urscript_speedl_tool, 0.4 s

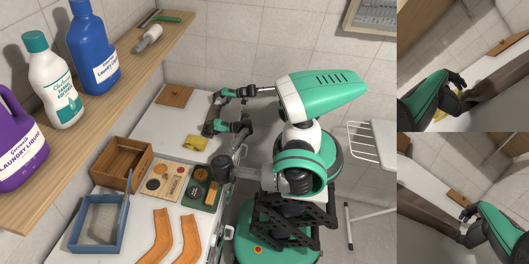R 122 1017 1294, -49 86 13, -83 -50 25, 33, tips 15 24 124, 24 72 126, 6 72 125, -10 40 66, -22 39 59. L 63 1016 1046, -56 81 19, 78 59 -22, 34, tips 15 -23 124, 24 -72 126, 7 -72 125, -10 -41 66, -21 -39 60. Base. Camera 1043, 0 70 71, 100 0 0

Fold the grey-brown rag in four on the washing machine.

speedl(in_tool([-0.003, -0.002, -0.028, 0.05, 0.10, -0.17]), a=5) # right
rq_move(139) # right
set_thumb([0.000, -0.003, 0.000]) # right
set_index([0.000, 0.000, 0.000]) # right
set_middle([0.000, 0.000, 0.000]) # right
set_ring([0.000, 0.000, 0.000]) # right
set_little([0.000, 0.000, 0.000]) # right
speedl(in_tool([-0.001, -0.001, -0.028, -0.05, 0.00, 0.00]), a=5) # left
rq_move(143) # left
set_thumb([-0.001, 0.004, 0.001]) # left
set_index([0.000, 0.000, 0.000]) # left
set_middle([0.000, 0.000, 0.000]) # left
set_ring([0.000, 0.000, 0.000]) # left
set_little([0.000, 0.000, 0.000]) # left
set_base([0.000, 0.000, 0.000])
